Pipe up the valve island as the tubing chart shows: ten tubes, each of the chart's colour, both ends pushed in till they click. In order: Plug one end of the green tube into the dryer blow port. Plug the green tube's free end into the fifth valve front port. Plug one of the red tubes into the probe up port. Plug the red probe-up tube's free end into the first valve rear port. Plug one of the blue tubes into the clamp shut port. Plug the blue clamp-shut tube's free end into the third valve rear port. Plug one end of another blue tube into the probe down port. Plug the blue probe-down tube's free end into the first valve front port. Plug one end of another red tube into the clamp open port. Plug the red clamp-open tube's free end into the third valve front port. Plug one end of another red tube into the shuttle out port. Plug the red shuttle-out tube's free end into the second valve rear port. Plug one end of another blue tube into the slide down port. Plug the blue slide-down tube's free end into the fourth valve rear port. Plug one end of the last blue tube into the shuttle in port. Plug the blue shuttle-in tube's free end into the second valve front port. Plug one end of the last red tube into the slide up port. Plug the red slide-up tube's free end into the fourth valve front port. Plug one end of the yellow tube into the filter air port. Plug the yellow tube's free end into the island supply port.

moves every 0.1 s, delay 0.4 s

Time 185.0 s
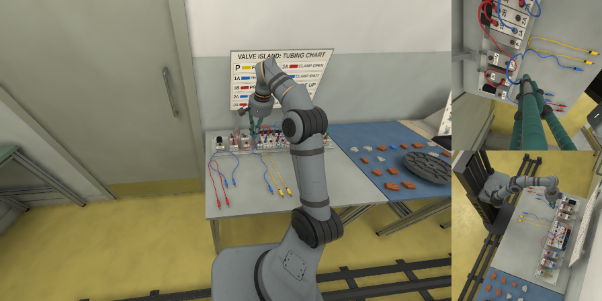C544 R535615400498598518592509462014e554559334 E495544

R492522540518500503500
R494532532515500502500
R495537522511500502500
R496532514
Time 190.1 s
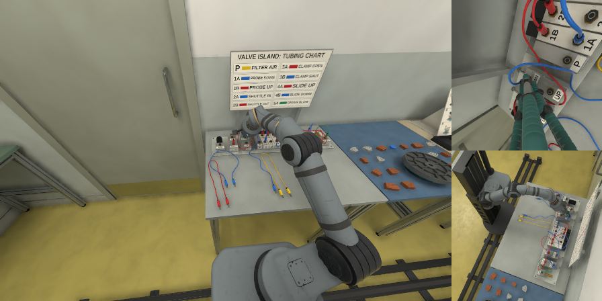C544 R529641429493579561590531470014e556577330 E495544

R500512499
R500507500
R500503500
R500500501
R500499501
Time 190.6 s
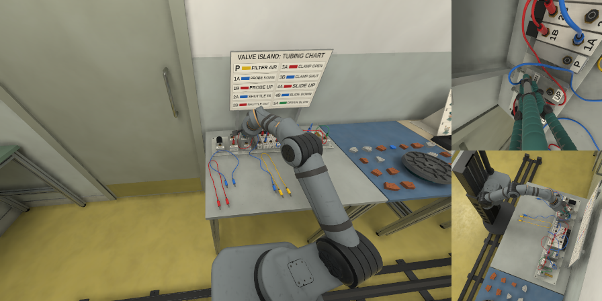C544 R529641429493579561590531470014e556577331 E495544

hold
hold
R500499500
R500499500500500500513
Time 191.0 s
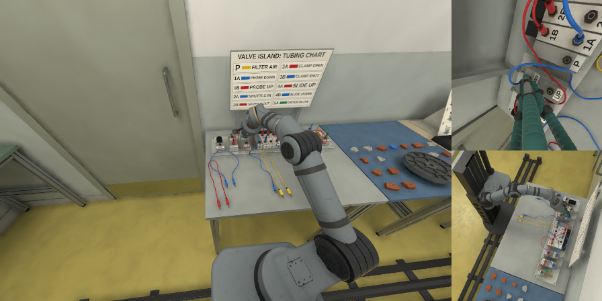C544 R529641429493581558590530469014e556576331 E495544

hold
hold
hold
hold
hold
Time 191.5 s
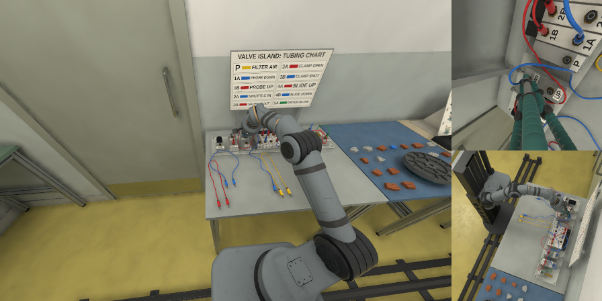C544 R529641429493581558590530469023e556576332 E495544

R500498498
R501486490
R502473480
R504464471498500500500
R506462467495500499500
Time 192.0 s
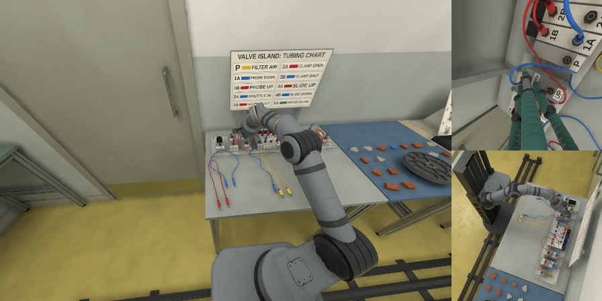C544 R529640428493581558590530469027e556576331 E495544

R509468464489501498500
R511477463483501498500
R513486464480500498500
R514494466479500498500
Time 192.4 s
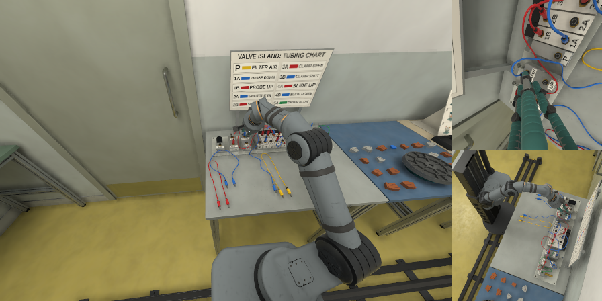C544 R531628419493582557590529469027e559566322 E495544

R514500467479501498500
R514504469480501498500
R514506471480501498500
R514507472480501498500
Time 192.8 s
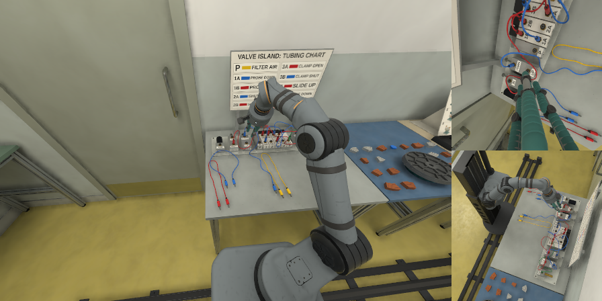C544 R536619403496593537591519463027e560559323 E495544

R514509473479501498500
R513510473479501497500
R513512474480500497500
R513515474480500498500
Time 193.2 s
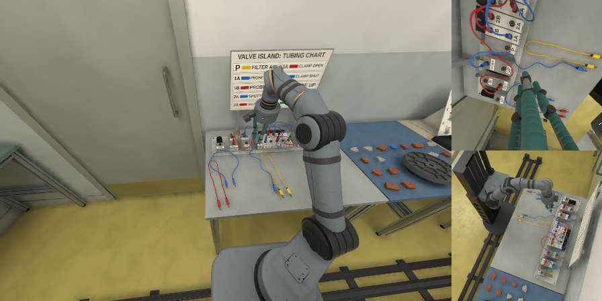C544 R543620389498600506591504459027e560558329 E495544

R513517474480501498500
R513520474480501498500
R513523473480500498500
R514525473481500498500e504518517
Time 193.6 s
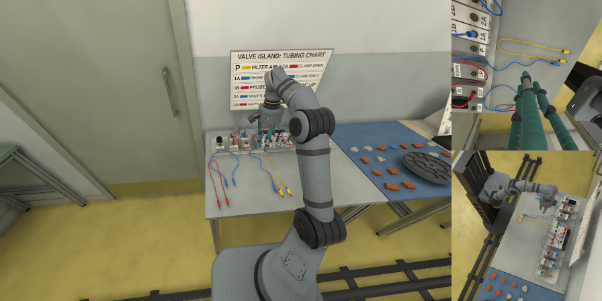C544 R548624379501598481591491459027e559561338 E495544

R512522477485500499500
R510517483490500499500
R505509491495500499500
R501503497
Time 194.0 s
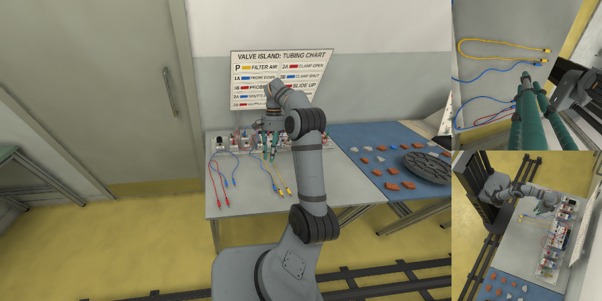C544 R554633368503589454590477463027e559566345 E495544

hold
hold
hold
R500505492497500500500
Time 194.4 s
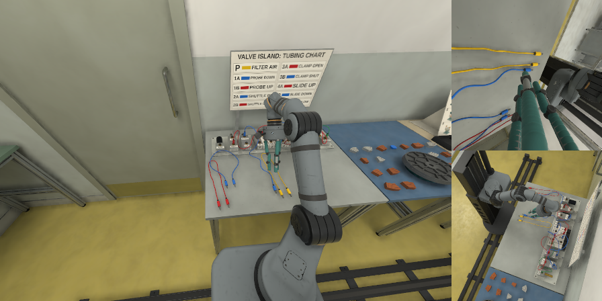C544 R557639362505582443590471466027e561569347 E495544

R501511483493500500500
R502516477489499499500
R502518476488499499500
R501519479490499499500
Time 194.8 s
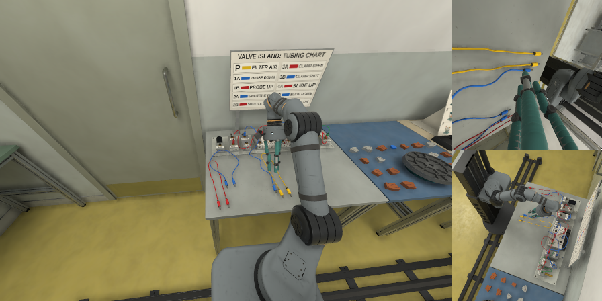C544 R558640359505580440590470467027e561569347 E495544

R502519485493499500500
R501516491496500500500
R500512497
R500506499
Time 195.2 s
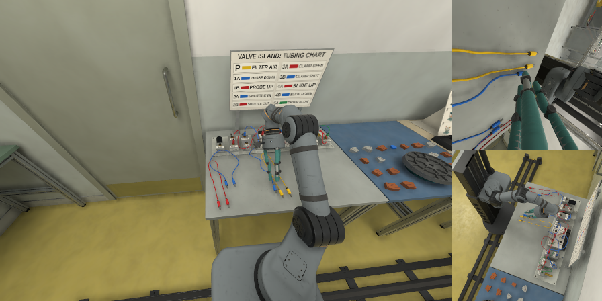C544 R558647351507570429590465473027e561574349 E495544

R500502500
hold
hold
hold
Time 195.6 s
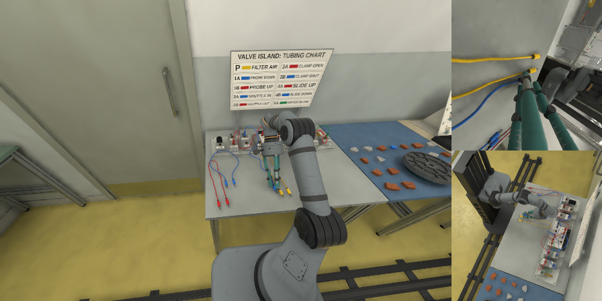C544 R559653348507568427590463475027e561577350 E495544

R500501500500500500473
hold
hold
hold
hold
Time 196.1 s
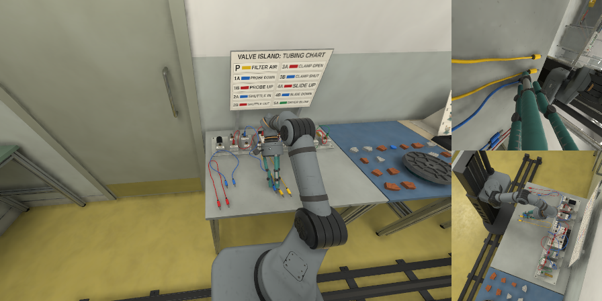C544 R559653348507568427589463475023e561577350 E495544

R500501500
hold
hold
hold
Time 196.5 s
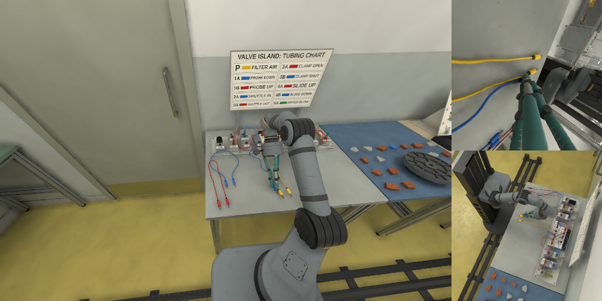C544 R559652349507568427589463474006e561577351 E495544

hold
hold
R500500500501499500522
R500499500
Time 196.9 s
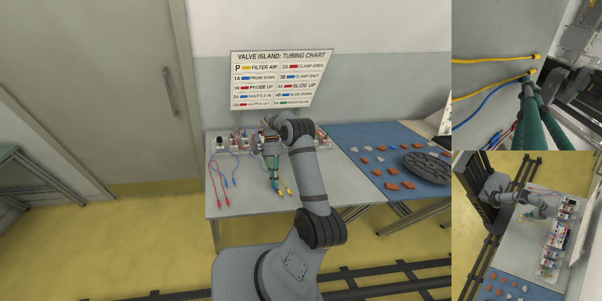C544 R559652349507568427589463474002e561577351 E495544

R500499500500500500500
hold
hold
hold
hold
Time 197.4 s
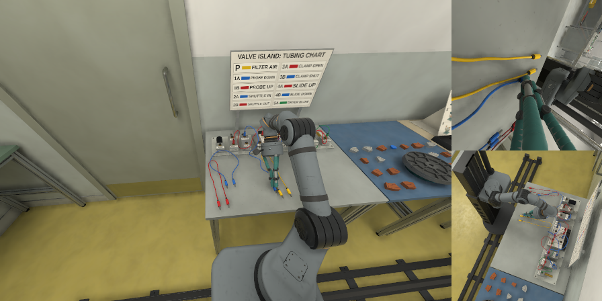C544 R559652348507568427590463475020e561577350 E495544

R500502500
R500504500
R501505500
R500506500
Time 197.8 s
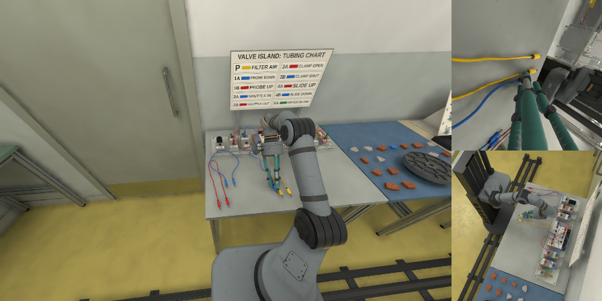C544 R558652348507568427590463475028e561577350 E495544

R499500500
hold
hold
hold
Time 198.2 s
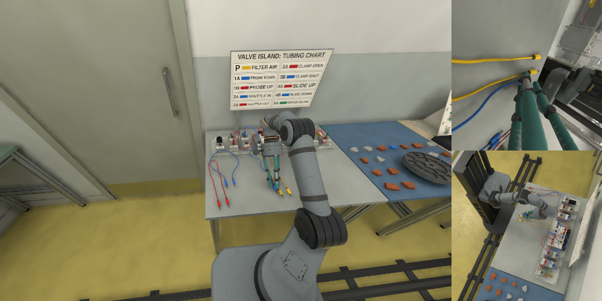C544 R559653349508568427589463475027e561578351 E495544

hold
hold
hold
hold
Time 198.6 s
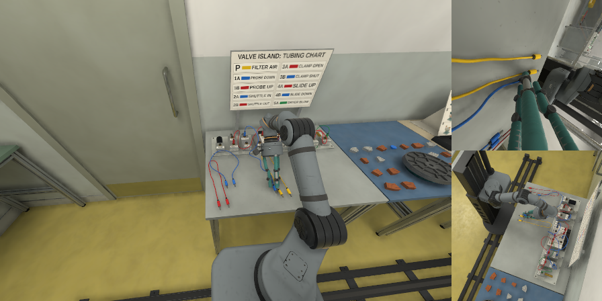C544 R559653349507568427589463475028e560577351 E495544

hold
R500501499500500501472
hold
R500502500
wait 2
R500500500
hold
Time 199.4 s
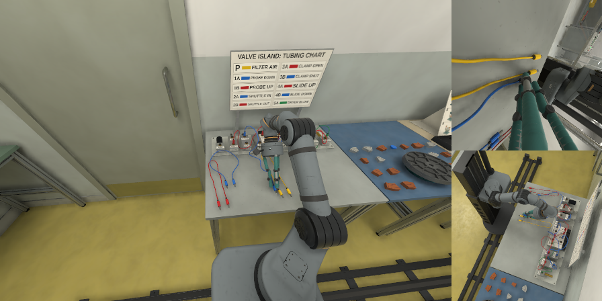C544 R559653348507568427590464475015e561577350 E495544

hold
hold
hold
hold
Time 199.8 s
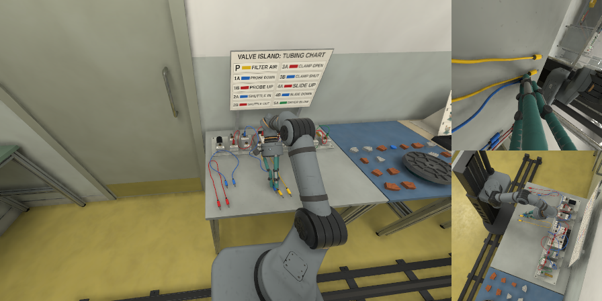C544 R559653348507568427590464475014e561577350 E495544

R500485500501500500500
R500468500503500500500
R501456501508500500500
R502452505511500501500
R505454515513500501500
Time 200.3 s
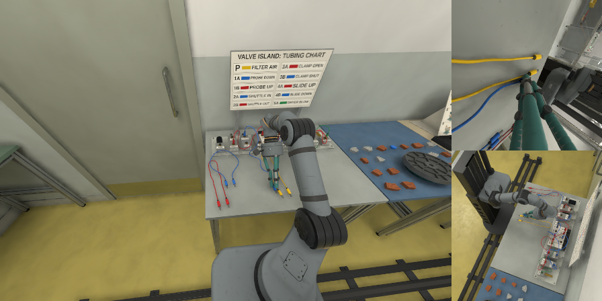C544 R559651348507568427590464475013e561576349 E495544

R508460525514500501500
R510471533516500501500
R511480538517500501500
R512487539517500501500
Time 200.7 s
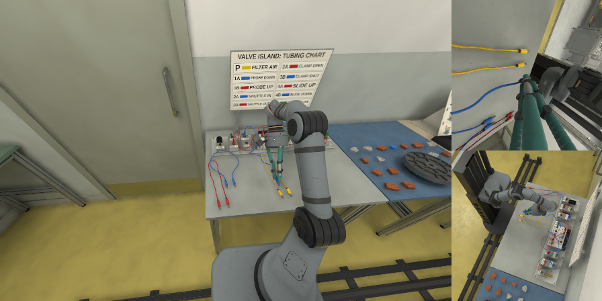C544 R559633351506578438590470470013e562561339 E495544

R512491539518500501500e509501497
R512492537519500502500e512501494
R512492536519500502500e513501491
R512493536519500502500
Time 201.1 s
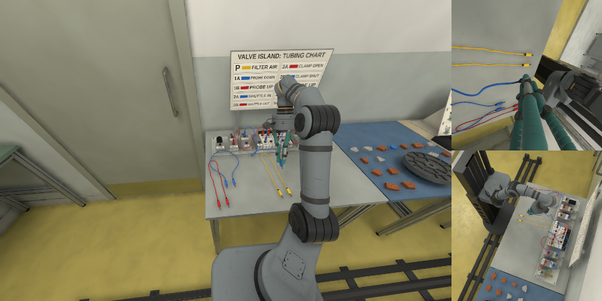C544 R563622365503591459591480463013e563558337 E495544

R511493536519500502500
R511493535520500502500
R511494535520500502500
R512494536520500502500
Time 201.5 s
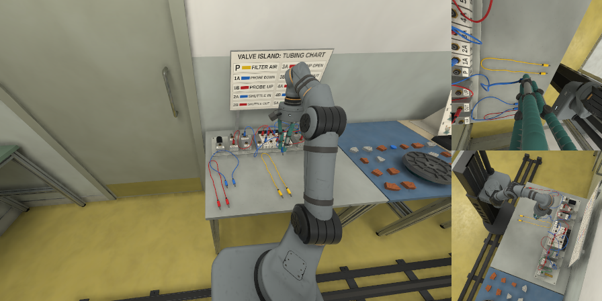C544 R568618380501599484591492460013e568559335 E495544

R512494537520500502500
R512494538520500502500
R512495539520500502500
R513498541520500502500
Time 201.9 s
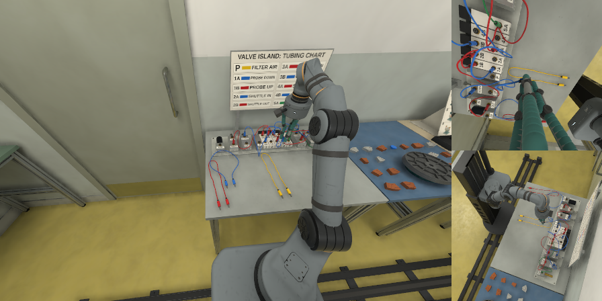C544 R574616397498599514591508460013e574559331 E495544

R513502543520500502500e514513495
R513512542519499502500
R512523539517499502500
R509533531513500502500
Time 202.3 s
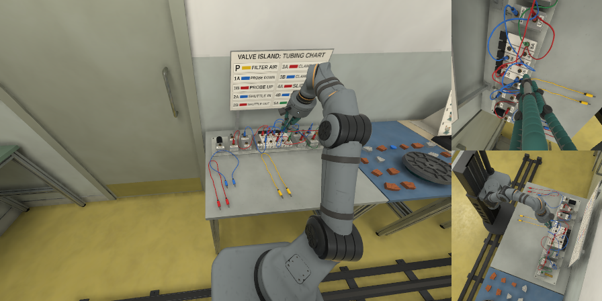C544 R578614411496593537591519463013e579560327 E495544

R506537522509500501500
R504532514506500500500
R503523509
R502513504
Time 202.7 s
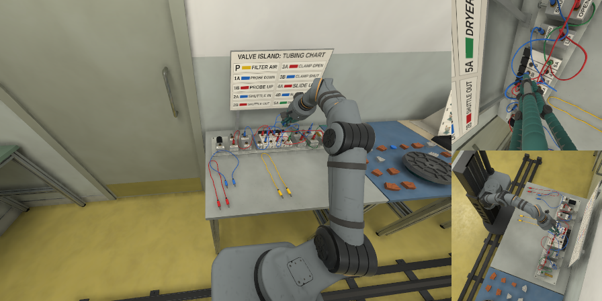C544 R583623430493580560590530470013e583569327 E495544

R501505502
hold
hold
hold
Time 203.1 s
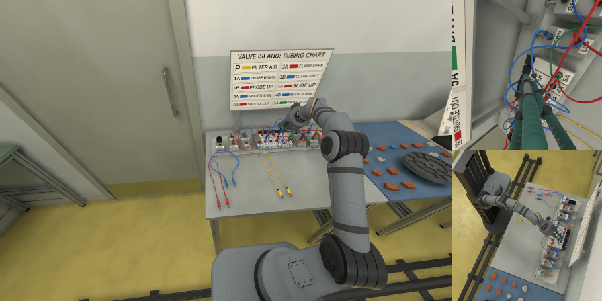C544 R585633434493577564590532471013e585574329 E495544

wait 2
R500501500500500501500
R499503499
R500505499500500501500
R499505499500500501500
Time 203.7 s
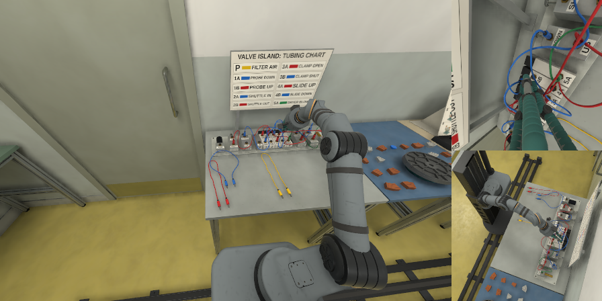C544 R585633434493577564590532471013e585574329 E495544

R500505500500500501500
R500506500
R500506500
R499505500
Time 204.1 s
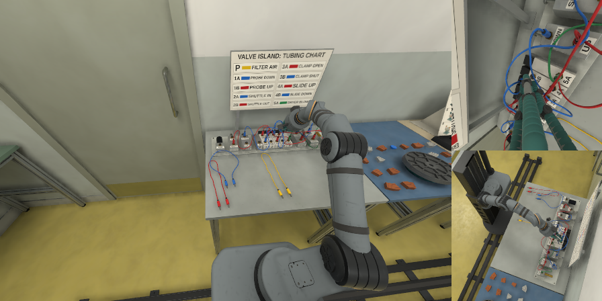C544 R584635434492577564590533471013e585575329 E495544

R499505500
R500505500
R500506500
R500507499
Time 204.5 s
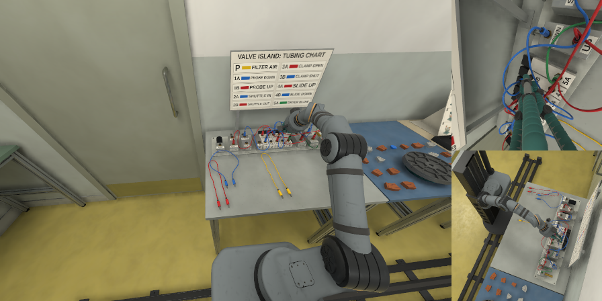C544 R584637434492577564590534471013e585576329 E495544

R499507499
R499508499
R499510500499500501500
R499509500
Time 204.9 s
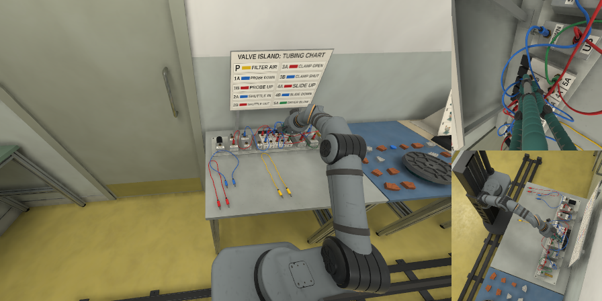C544 R585638434492576564590534471013e586577329 E495544

R499510500
R499512500
R500501501499500500500
hold
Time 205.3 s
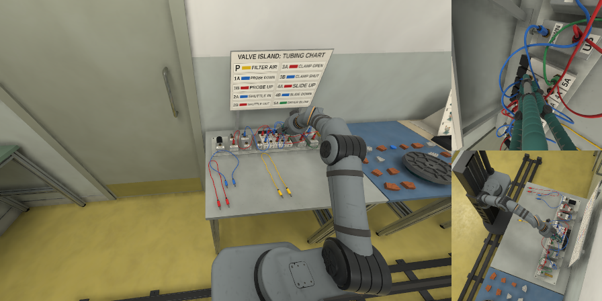C544 R585640435491575565589535472013e586577329 E495544

hold
hold
hold
hold
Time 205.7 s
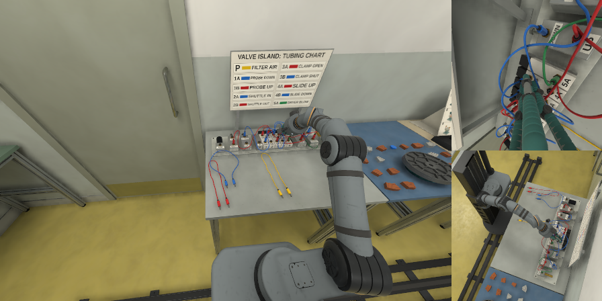C544 R585640434492576564589534471013e586577328 E495544

R499504499499500500500
R499508499
R499512498
R499515498
R499518498
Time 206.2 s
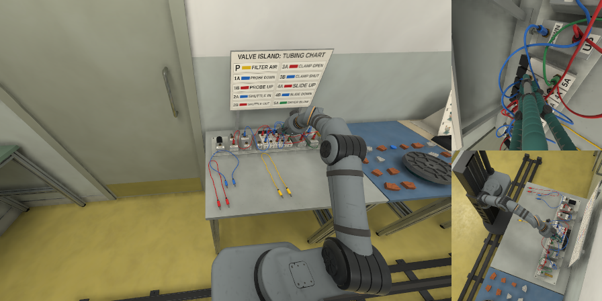C544 R585640434492576565589534471013e586577329 E495544

R499520498
R500517498
hold
hold
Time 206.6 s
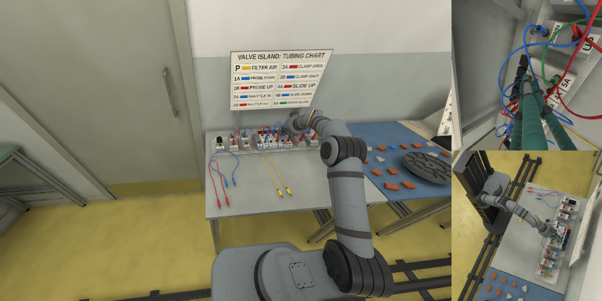C544 R585641434492574566589535472013e586578328 E495544

R499512499
R499507500
R499503500
R499500501
R499499501
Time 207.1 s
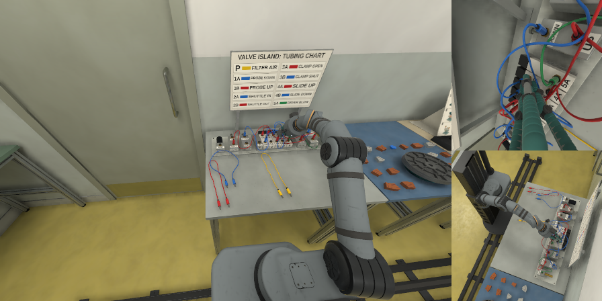C544 R585641435492574567590535472013e586578328 E495544

hold
hold
R500498501
hold
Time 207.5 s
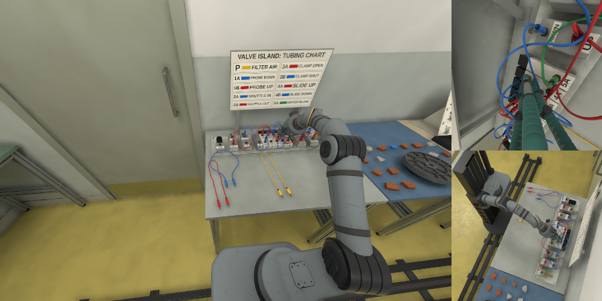C544 R584641434492576564589534471013e586577329 E495544

hold
hold
hold
R500500500500500500500
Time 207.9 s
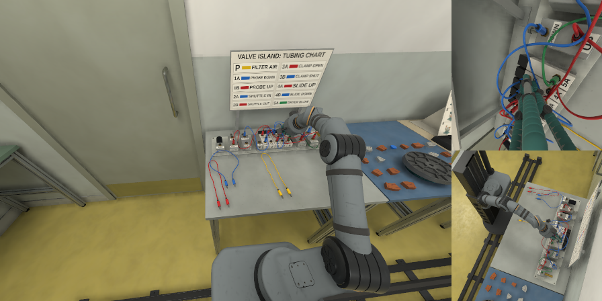C544 R584641434492577563589534471013e585577329 E495544

hold
hold
hold
R500500500500500500514
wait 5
